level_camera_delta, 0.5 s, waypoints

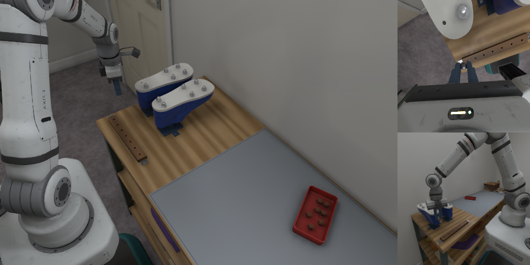R -286 665 837, 0 100 0, 30 0 -95, 16. Base. Camera 810, 1 73 69, 100 -2 0

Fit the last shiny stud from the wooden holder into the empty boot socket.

R536458524500450500484 B500500500
